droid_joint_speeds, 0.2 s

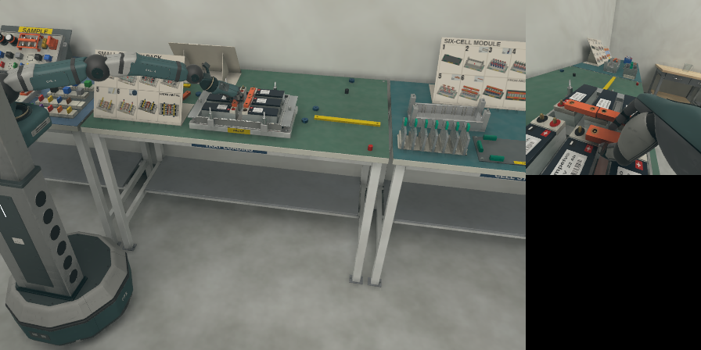R joints 62 78 30 22 43, 493 -741 963, 51 -10 -85, -8 -99 6, 14, tips 16 27 124, 15 66 125, 7 44 63. Torso joints 683. Base. Camera -1176 -1252 1947, 76 18 -63, 22 -98 -1

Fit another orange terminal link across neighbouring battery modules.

[0.00, 0.01, -0.01, 0.01, 0.00, 0.85, 0.000, 0.000, 0.000, 0.000, 0.007, 0.001, 0.000, 0.000, 0.029, 0.000, 0.000, 0.000, 0.00]
